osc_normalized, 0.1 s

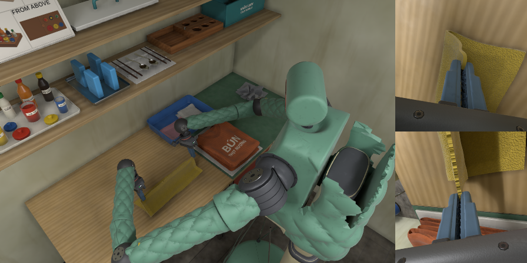R 629 -82 111, -40 3 -91, 91 -9 -40, 3. L 666 309 102, -40 2 -91, 91 -9 -40, 4. Base. Camera -70 809 1440, 42 -57 -71, -80 -60 0

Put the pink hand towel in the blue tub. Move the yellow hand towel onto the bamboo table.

[0.068, -0.008, -0.069, 0.012, 0.076, 0.003, 1.00, 0.056, -0.001, -0.064, 0.010, 0.076, 0.005, 1.00, 0.000, 0.000, 0.000]
